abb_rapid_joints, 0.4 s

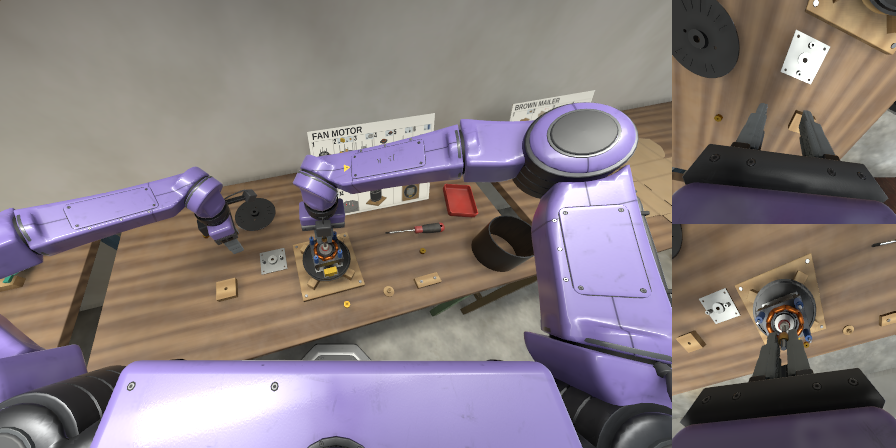R joints 111 11 66 101 85 80 53, 416 31 192, 0 0 -100, 11 -99 0, 15. L joints 106 68 60 120 61 88 -40, 428 279 145, 0 1 -100, -90 -43 0, 46. Torso joints 831. Base. Head 0 57. Camera 119 1 713, 54 0 -84, 0 -100 0
T_ROB_R: MoveAbsJ [110.9,11.1,66.1,101.2,84.6,80.3,53.4], vmax, fine, tool0;
T_ROB_R: g_MoveTo 14.7;
T_ROB_L: MoveAbsJ [105.8,68.0,59.9,119.6,61.4,88.2,-39.6], vmax, fine, tool0;
T_ROB_L: g_MoveTo 46.4;
Set_torso [830.8];
Set_base [0.0,0.0,0.0];
Set_head [0.1,57.4];

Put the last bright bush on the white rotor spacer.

T_ROB_R: MoveAbsJ [107.4,10.4,64.1,100.8,82.2,76.7,55.9], vmax, fine, tool0;
T_ROB_R: g_MoveTo 0.0;
T_ROB_L: MoveAbsJ [94.5,53.1,59.7,113.7,60.2,76.1,-34.1], vmax, fine, tool0;
Set_base [0.1,0.0,0.0];
Set_head [0.1,57.2];
